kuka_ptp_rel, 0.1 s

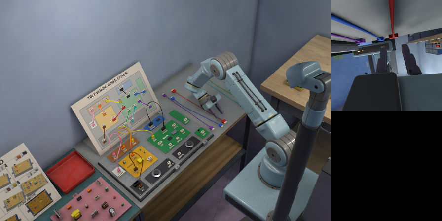R joints 11 59 0 88 -40 101 -38, 476 -113 41, -78 0 -62, 0 -100 0, 30. Torso joints 574. Base. Camera -267 877 1343, 53 -46 -71, -71 -70 -7

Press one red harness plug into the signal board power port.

; hold
